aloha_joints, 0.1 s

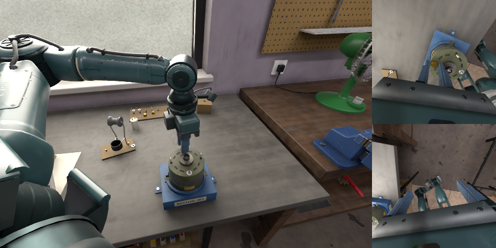R joints 109 65 -84 122 -71 105 -98, 351 -261 233, 1 0 -100, -37 -93 0, 110. L joints 112 60 -108 122 100 -86 -158, 377 241 138, 0 1 -100, -61 -79 -1, 21. Torso joints 381. Base. Camera 101 48 472, 66 44 -61, 55 -83 0
[1.954, 1.054, -1.876, 2.138, 1.739, -1.502, -2.750, 0.19, 1.908, 1.135, -1.472, 2.132, -1.232, 1.828, -1.710, 1.00, 0.381, 0.000, 0.000, 0.000]

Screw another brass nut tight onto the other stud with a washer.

[1.958, 1.054, -1.874, 2.133, 1.743, -1.506, -2.744, 0.27, 1.908, 1.136, -1.472, 2.133, -1.232, 1.828, -1.710, 1.00, 0.381, 0.000, 0.000, 0.000]
